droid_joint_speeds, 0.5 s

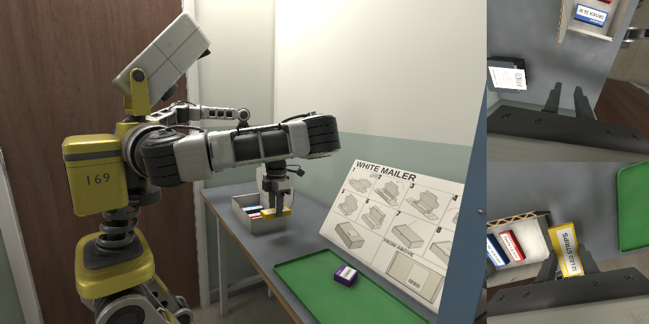R joints 99 30 -110 101 -85 74 -98, 432 -107 106, 0 -1 -100, -22 -97 1, 39. L joints 109 36 -113 68 108 -86 -75, 555 269 212, 1 0 -100, -98 21 -1, 25. Torso joints 405. Base. Camera -82 -677 455, 54 81 -23, 83 -56 -1

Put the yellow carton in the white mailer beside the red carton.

[-0.25, -0.64, 0.01, -0.66, -0.02, -0.08, 0.02, 0.70, 0.01, 0.00, 0.00, 0.00, 0.00, -0.01, 0.00, 0.77, -0.003, 0.000, 0.000, 0.000]
